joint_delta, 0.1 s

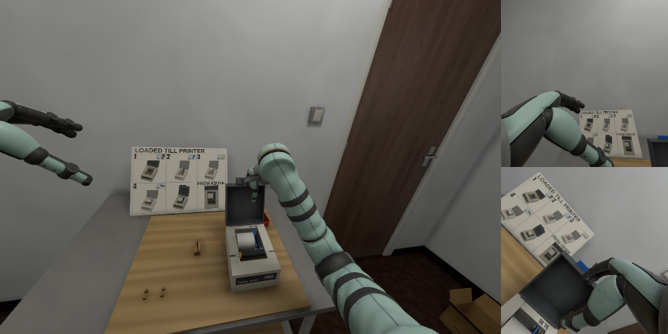R joints 51 44 4 110 74 -137 85, 571 -354 1054, 18 -7 -98, 92 -35 19, 64, tips 13 1 105, 18 78 106, 3 78 105. L joints 97 55 -38 125 79 -93 133, 476 8 1266, 37 -70 -61, -91 -13 -40, 81, tips 13 10 103, 18 -89 104, 3 -89 105. Torso joints 211. Base. Camera 163 -52 1367, 74 -53 -41, -54 -84 9

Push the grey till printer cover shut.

R560506474361424616389501t500500500i500500500m500500500 B500500500
